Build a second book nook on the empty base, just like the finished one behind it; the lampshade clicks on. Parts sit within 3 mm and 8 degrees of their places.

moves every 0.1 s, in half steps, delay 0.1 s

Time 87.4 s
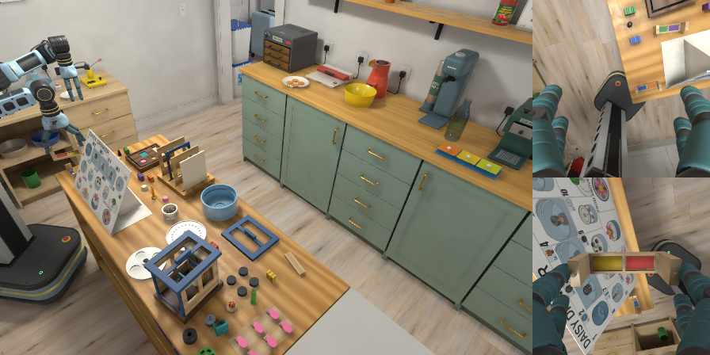C539 R310686533503600499409502458100t519446630i519562630m481566631r481434631e244643493 L284677628500600500545500411111t519566631i519434631m481434631r481566631e239650682

B500539477
B500542476
B501545474
B501548472
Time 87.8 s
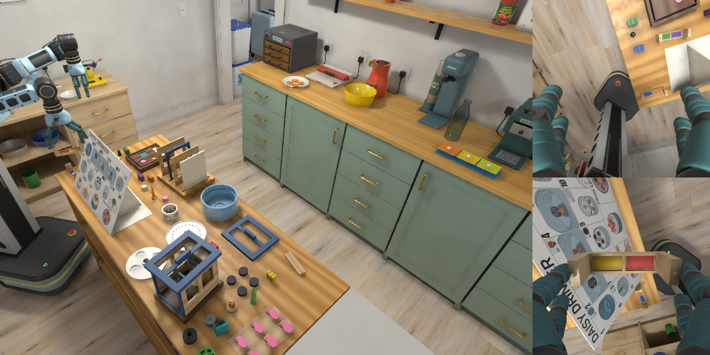C539 R309686540503600499407502464100t519446630i519562630m481566631r481434631e241643505 L290677636500600500539500408111t519566631i519434631m481434631r481566631e248650693

B500550470
B500552469
B501554468
B501556467
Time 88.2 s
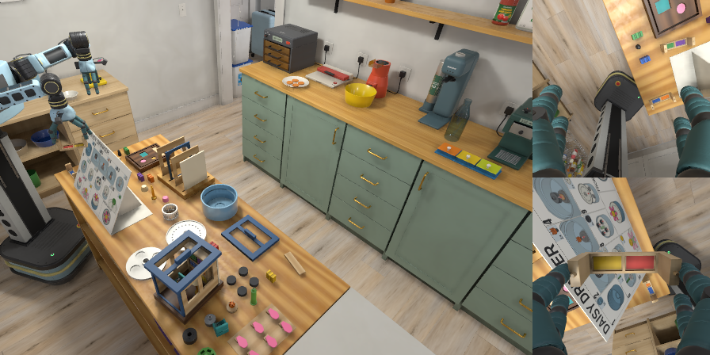C539 R309686550502600499404502473100t519446630i519562630m481566631r481434631e238643524 L300677647500600500530500405111t519566631i519434631m481434631r481566631e266650710

B501559465
B501561464
B501563463
B501564463
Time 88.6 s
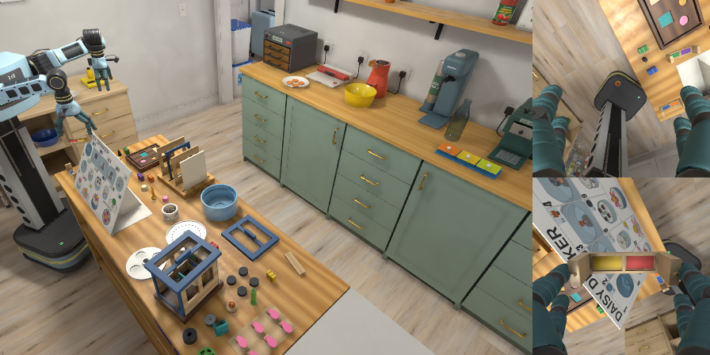C539 R311686559502600498402502482100t519446630i519562630m481566631r481434631e237643537 L310677657500600500521500402111t519566631i519434631m481434631r481566631e279650721

B501565461
B501566460
B501568460
B501569460
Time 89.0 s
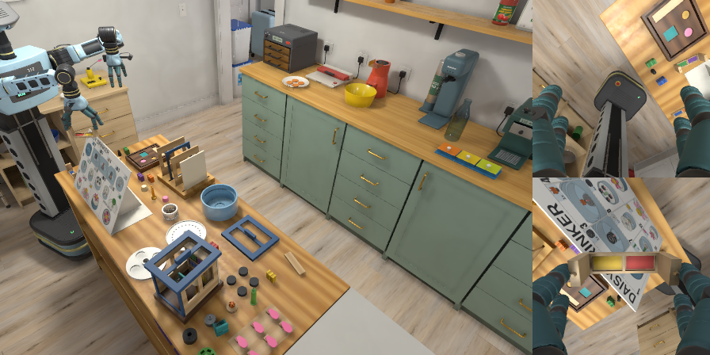C539 R313686570502600498400502493100t519446630i519562630m481566631r481434631e237643557 L323677668500600500510500400111t519566631i519434631m481434631r481566631e300650735

B501570459
B501570458
B502571458
B502571458
